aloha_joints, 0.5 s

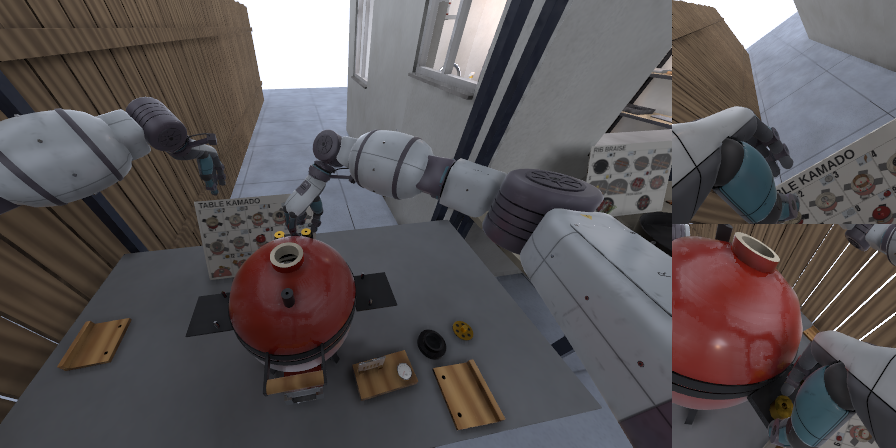R joints 104 8 -89 71 120 -77 -78, 657 208 266, 1 1 -100, -72 69 0, 21, tips 21 29 154, 22 86 155, 8 54 93. L joints 93 76 -68 104 58 -72 53, 721 521 352, 0 0 -100, -93 -37 0, 34, tips 22 -31 153, 34 -85 154, 9 -85 154. Torso joints 498. Base. Head 12 41. Camera 187 17 733, 74 15 -66, 20 -98 0
[1.618, 1.323, -1.186, 1.818, 1.017, -1.256, 0.917, 0.28, 0.022, -0.031, 0.153, 0.034, -0.085, 0.154, 0.009, -0.085, 0.154, 1.812, 0.131, -1.560, 1.244, 2.090, -1.347, -1.354, 0.17, 0.021, 0.029, 0.154, 0.022, 0.086, 0.155, 0.008, 0.054, 0.093, 0.498, 0.000, 0.000, 0.000, 0.201, 0.721]

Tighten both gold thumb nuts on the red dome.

[1.618, 1.323, -1.186, 1.817, 1.017, -1.255, 0.917, 0.28, 0.022, -0.031, 0.153, 0.033, -0.085, 0.154, 0.009, -0.085, 0.154, 1.819, 0.116, -1.570, 1.219, 2.109, -1.378, -1.410, 0.17, 0.021, 0.028, 0.153, 0.022, 0.086, 0.155, 0.008, 0.054, 0.093, 0.498, 0.000, 0.000, 0.000, 0.199, 0.721]
